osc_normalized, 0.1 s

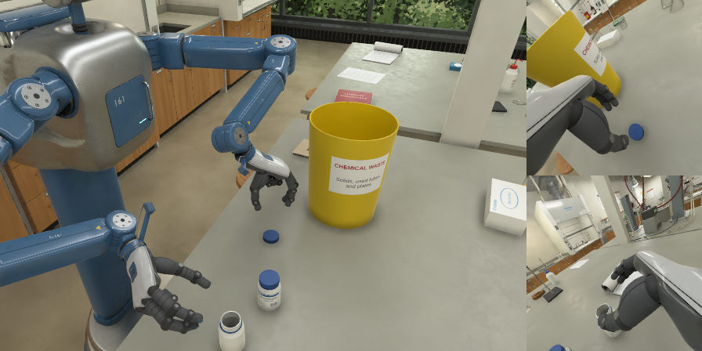R 610 -385 1115, 85 22 -48, 31 -94 12, 94, tips 22 9 177, 33 124 178, 9 124 178, -14 57 94, -30 55 85. L 634 47 1103, 0 -1 -100, -76 -65 0, 76, tips 22 -18 177, 33 -115 178, 9 -115 178, -14 -57 94, -30 -56 85. Camera 973 -872 1875, -31 77 -56, 93 38 0

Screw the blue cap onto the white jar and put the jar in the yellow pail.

[-0.014, 0.006, -0.030, 0.012, -0.010, -0.014, -0.38, 0.000, 0.000, 0.000, 0.000, 0.000, 0.000, 0.000, 0.000, 0.000, 0.000, 0.000, 0.000, 0.000, 0.000, 0.000, -0.001, 0.001, -0.030, 0.000, 0.001, 0.015, -0.12, 0.000, 0.000, 0.000, 0.000, 0.000, 0.000, 0.000, 0.000, 0.000, 0.000, 0.000, 0.000, 0.000, 0.000, 0.000]
